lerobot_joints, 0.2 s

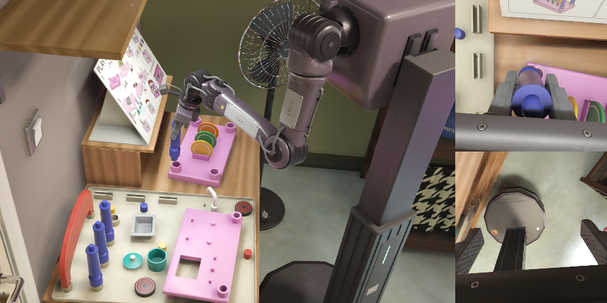R joints 121 44 -112 120 -79 18 164, 410 -170 1220, 0 0 -100, 0 -100 0, 110. L joints -9 10 10 104 12 -81 35, 443 402 967, 22 26 -94, 80 -59 2, 31. Torso joints 935. Base. Camera -754 1027 1995, 64 -45 -63, -53 -85 7
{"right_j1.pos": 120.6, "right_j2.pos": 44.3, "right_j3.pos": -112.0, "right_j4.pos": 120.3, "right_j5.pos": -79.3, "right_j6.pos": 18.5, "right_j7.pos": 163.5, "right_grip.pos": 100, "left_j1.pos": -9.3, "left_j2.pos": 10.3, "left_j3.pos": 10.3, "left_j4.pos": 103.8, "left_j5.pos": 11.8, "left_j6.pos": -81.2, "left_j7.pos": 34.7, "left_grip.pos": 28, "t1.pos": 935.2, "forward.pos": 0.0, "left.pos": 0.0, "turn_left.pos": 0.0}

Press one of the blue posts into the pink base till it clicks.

{"right_j1.pos": 120.6, "right_j2.pos": 44.4, "right_j3.pos": -112.0, "right_j4.pos": 120.3, "right_j5.pos": -79.3, "right_j6.pos": 18.5, "right_j7.pos": 163.5, "right_grip.pos": 100, "left_j1.pos": -3.5, "left_j2.pos": 10.6, "left_j3.pos": 5.2, "left_j4.pos": 101.0, "left_j5.pos": 10.0, "left_j6.pos": -83.5, "left_j7.pos": 33.4, "left_grip.pos": 19, "t1.pos": 935.3, "forward.pos": 0.0, "left.pos": 0.0, "turn_left.pos": 0.0}
